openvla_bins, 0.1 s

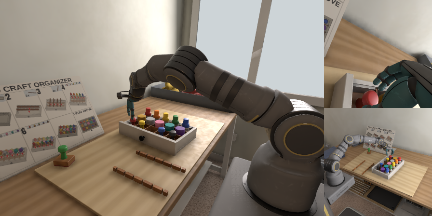R -145 34 873, -6 94 32, -32 -32 89, 38, tips 12 14 104, 18 65 105, 3 65 105. Base. Camera 421, 4 -95 -32

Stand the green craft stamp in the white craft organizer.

117 130 114 129 124 125 125 128 128 128 128 128 128 128 128 128 128 128 128
